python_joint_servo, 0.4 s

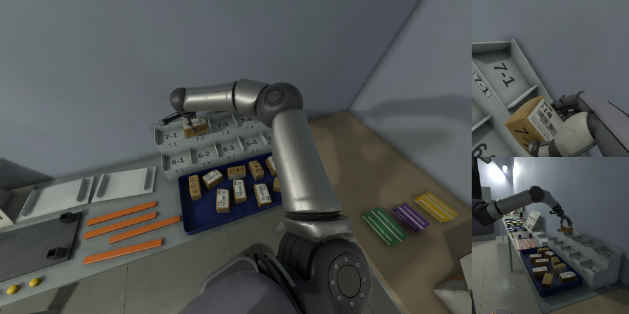R joints 117 23 49 73 -93 -54 59, 655 -125 246, -2 -12 -99, 99 -14 0, 51, tips 13 13 104, 18 76 106, 3 77 105, -10 77 102. Torso joints 820. Base. Head -29 52. Camera 117 -38 686, 54 -30 -79, -49 -87 0
arm.servo_j([2.045, 0.400, 0.858, 1.280, -1.626, -0.935, 1.035])
arm.gripper.move(0.051)
arm.move_thumb(0.013, 0.013, 0.104)
arm.move_index(0.018, 0.076, 0.106)
arm.move_middle(0.003, 0.077, 0.105)
arm.move_ring(-0.010, 0.077, 0.102)
torso.move(0.820)
base.move(0.000, 0.000, 0.000)
head.move(-0.507, 0.907)

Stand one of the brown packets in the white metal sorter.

arm.servo_j([1.874, 0.307, 0.863, 0.974, -1.570, -0.865, 0.894])
arm.gripper.move(0.036)
arm.move_thumb(0.013, 0.025, 0.102)
arm.move_index(0.018, 0.067, 0.106)
arm.move_middle(0.003, 0.073, 0.105)
